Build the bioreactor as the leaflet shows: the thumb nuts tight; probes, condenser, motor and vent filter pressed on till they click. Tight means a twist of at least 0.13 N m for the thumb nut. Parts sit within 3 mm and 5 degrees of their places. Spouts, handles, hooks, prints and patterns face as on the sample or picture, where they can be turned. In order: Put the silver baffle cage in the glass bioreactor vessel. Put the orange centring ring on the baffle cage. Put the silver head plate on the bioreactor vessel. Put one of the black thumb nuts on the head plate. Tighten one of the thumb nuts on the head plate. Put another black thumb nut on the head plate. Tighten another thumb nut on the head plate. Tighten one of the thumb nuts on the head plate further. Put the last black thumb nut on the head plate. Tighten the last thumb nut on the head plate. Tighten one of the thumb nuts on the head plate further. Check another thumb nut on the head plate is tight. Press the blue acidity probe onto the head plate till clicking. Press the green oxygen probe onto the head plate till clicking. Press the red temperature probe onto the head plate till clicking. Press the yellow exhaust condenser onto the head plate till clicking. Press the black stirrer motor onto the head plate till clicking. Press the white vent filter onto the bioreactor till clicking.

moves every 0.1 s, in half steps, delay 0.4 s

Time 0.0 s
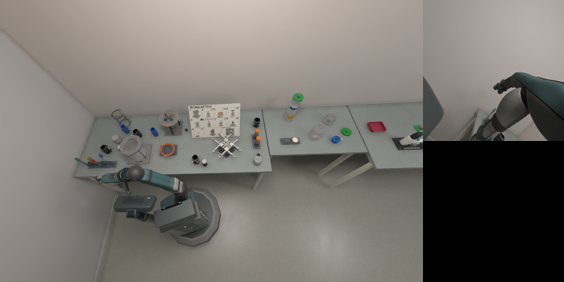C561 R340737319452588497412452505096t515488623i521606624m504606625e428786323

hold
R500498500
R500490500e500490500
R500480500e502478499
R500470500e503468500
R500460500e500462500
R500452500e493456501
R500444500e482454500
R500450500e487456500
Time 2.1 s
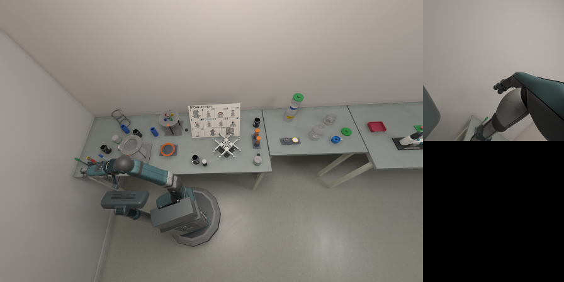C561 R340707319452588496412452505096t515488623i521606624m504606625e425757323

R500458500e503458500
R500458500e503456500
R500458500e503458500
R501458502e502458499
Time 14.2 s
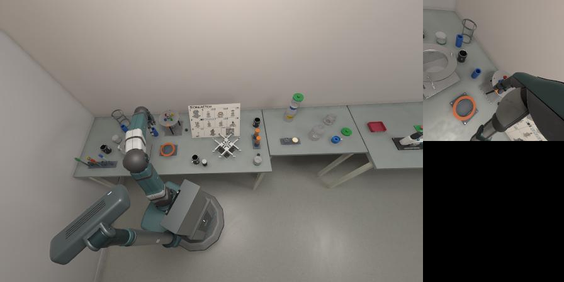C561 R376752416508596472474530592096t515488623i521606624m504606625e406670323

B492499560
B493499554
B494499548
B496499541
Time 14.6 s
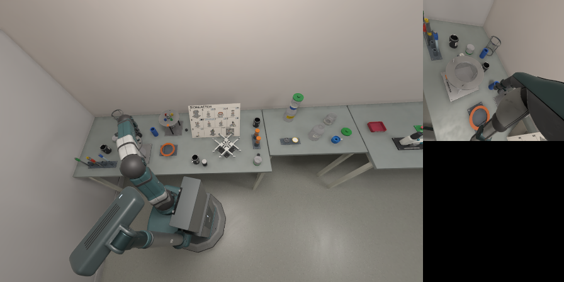C561 R357752402513596474456529585096t515488623i521606624m504606625e405670317

R498500501 B496499534
B497499525
R501500502 B498499517
R501500502 B499500509
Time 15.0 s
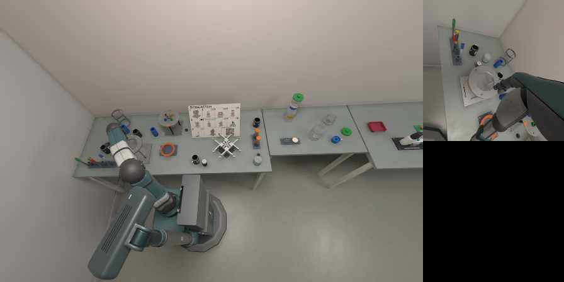C561 R343752388518596476442529576096t515488623i521606624m504606625e405670312

B502500502
B508499495
B516499489
B524499486
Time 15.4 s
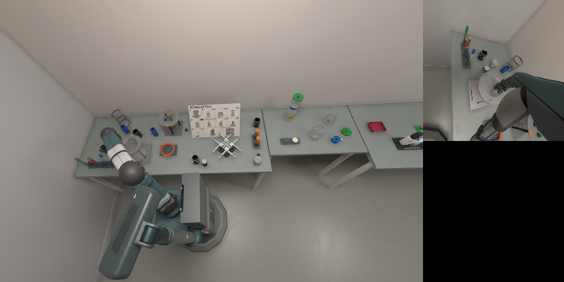C561 R336752379520596478435529570096t515488623i521606624m504606625e405670310

B533499482
B541499478
R500500503500500500500 B548499472
B553498466
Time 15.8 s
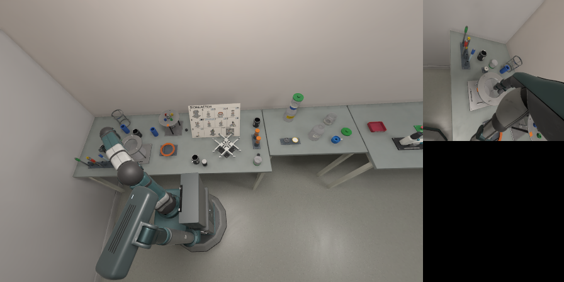C561 R335752381519596478436529571096t515488623i521606624m504606625e402670311

B559498461
B563498459
B568497457
B570497453
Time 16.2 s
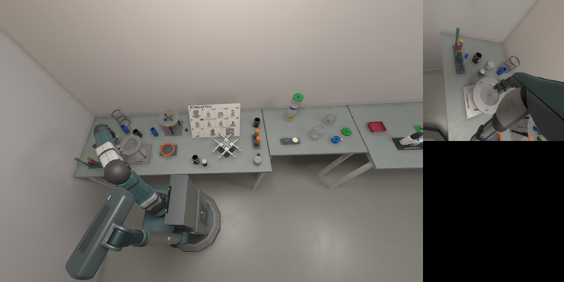C561 R326752386518596477441529575096t515488623i521606624m504606625e387670312

B572497453
B572497453
B571497453
B570497453
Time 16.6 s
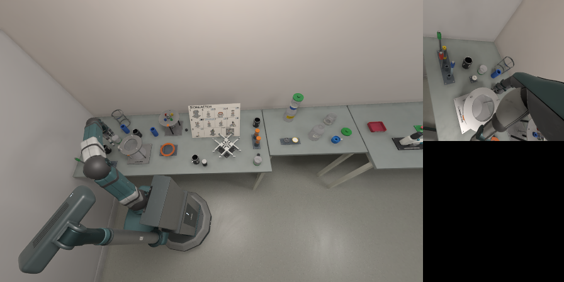C561 R310752400515596475452529582096t515488623i521606624m504606625e363670318

R503500500 B568497455
B565497457
B559498461
B554498465
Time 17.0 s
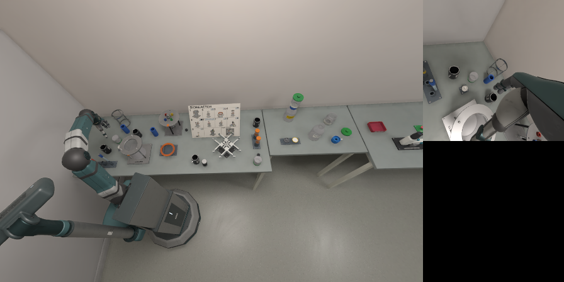C561 R295752417511596473464529589096t515488623i521606624m504606625e336670328

B548498468
B542499473
R500500500 B534499479
B525499484
